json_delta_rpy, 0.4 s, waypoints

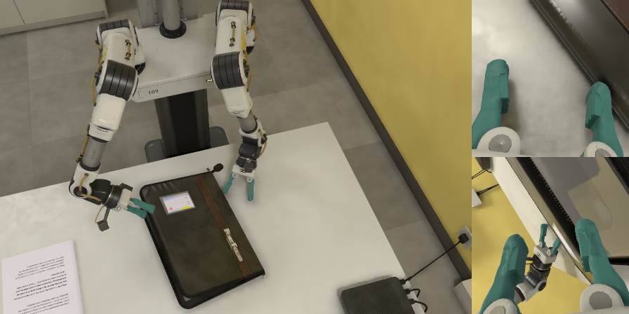R 497 -214 873, 37 75 -55, -27 -48 -83, 45. L 459 78 766, 67 -46 -58, -57 -82 0, 71. Camera 1139 -139 2056, -53 16 -83, 28 96 1

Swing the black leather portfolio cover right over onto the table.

{"right": {"position": {"x": -3.8, "y": 22.9, "z": 53.9}, "rotation": {"roll": 12.5, "pitch": 1.6, "yaw": 0.5}}, "left": {"position": {"x": 1.1, "y": -4.2, "z": 0.7}, "rotation": {"roll": -0.2, "pitch": -0.1, "yaw": 0.1}, "grip": 1.00}}
